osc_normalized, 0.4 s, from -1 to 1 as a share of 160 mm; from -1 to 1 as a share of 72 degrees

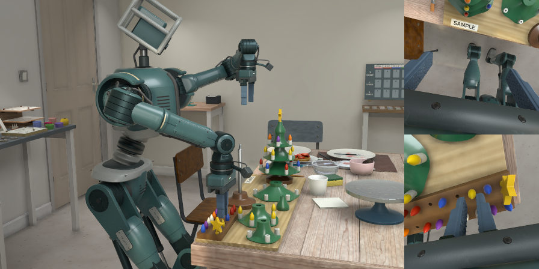R 423 -326 73, 0 0 -100, -8 -100 0, 16. L 370 219 345, 0 -1 -100, 1 -100 1, 110. Base. Camera 786 -1558 535, -32 93 -18, 95 32 -2

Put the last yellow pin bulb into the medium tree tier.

[-0.003, -0.005, -0.008, 0.000, 0.000, 0.000, 0.72, 0.000, 0.000, 0.000, 0.000, 0.000, 0.000, -1.00, 0.000, 0.000, 0.000]
